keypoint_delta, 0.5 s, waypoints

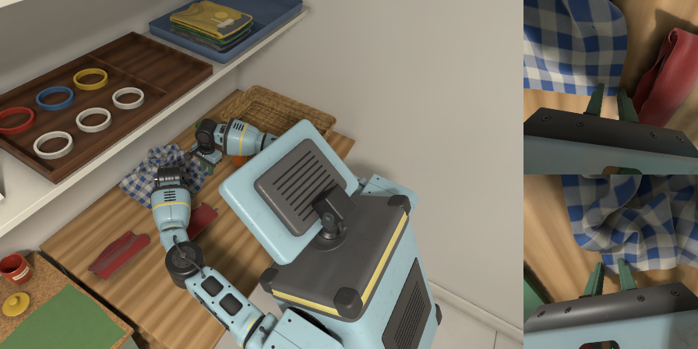R -144 1054 963, -3 100 2, -82 -4 57, 25. L -233 1054 735, -3 100 1, 83 3 -56, 25. Base. Camera 1867, 5 74 67, 100 -7 0

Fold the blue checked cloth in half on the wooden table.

R494505505488499508513500490 L494504503489499508514500492 B500500500
